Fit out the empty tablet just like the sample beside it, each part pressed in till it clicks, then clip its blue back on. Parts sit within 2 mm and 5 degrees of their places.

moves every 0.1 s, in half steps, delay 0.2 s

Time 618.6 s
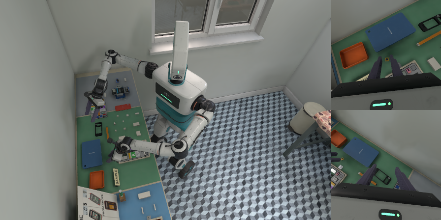C551 R388789461463587466434500575070e417735558 L425819401447585505510500599029e533746382

L491518502
L494518502
L497516502
L500510500
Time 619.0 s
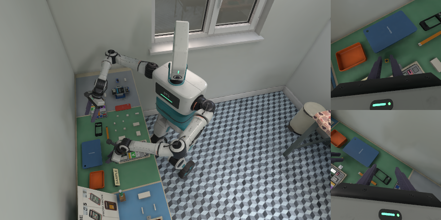C551 R388789461463587466434500575070e417735558 L423823402448585506512500599029e531748383

L500506500
L500504500
hold
L500500500500502500482
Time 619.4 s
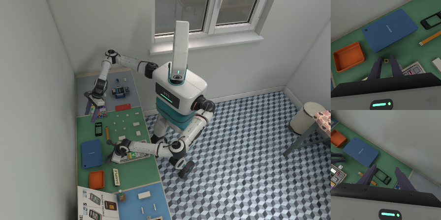C551 R388789461463587466434500575070e417735558 L423825402448585506512500599029e530749384

hold
hold
hold
hold
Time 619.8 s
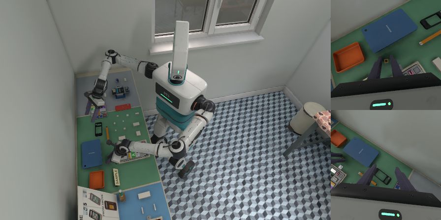C551 R388789461463587466434500575070e417735558 L423825402448585507513500599019e530750384

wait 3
L502488499
L504472502500498500500
L511456512501492502500
L521450525501486502500
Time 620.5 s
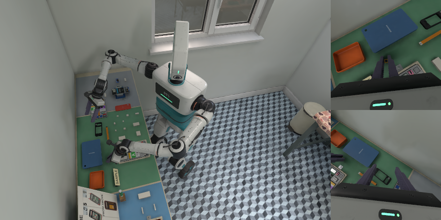C551 R388789461463587466434500575070e417735558 L423824402448585507513500599014e530749384

L538466542500480500500
L554488557499476498500
L563500568500472500500
L565502569500470500500
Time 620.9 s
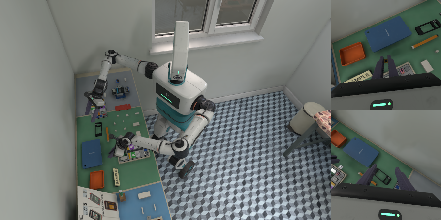C551 R388789461463587466434501575070e417735558 L428815407446584501502500600014e533742381

L558504562502472499500
L547504550502476499500
L528502531502484499500
L513502515502492499500
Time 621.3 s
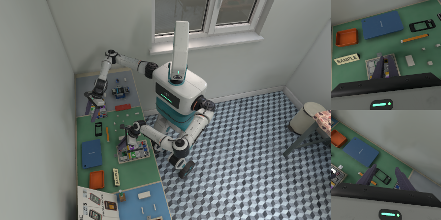C551 R388789461463587466434501575070e417735558 L442815422447584490481500598014e533741381

R500500500 L505502506
hold
hold
hold
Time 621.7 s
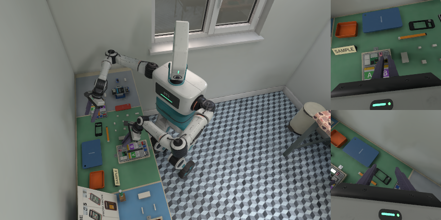C551 R388789461463587466434500575070e417735558 L446815426448584486473500596014e531742382

hold
L492502496
L484504495
L475506493
L470508493e486498511
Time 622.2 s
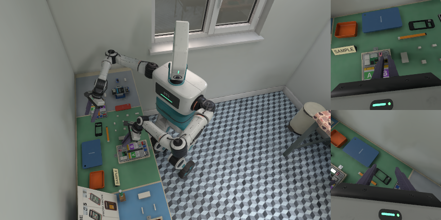C551 R388789461463587466434500575070e417735558 L445815426449585486474500596014e531742382

L472512493
L479514495
L488514497
L495514496
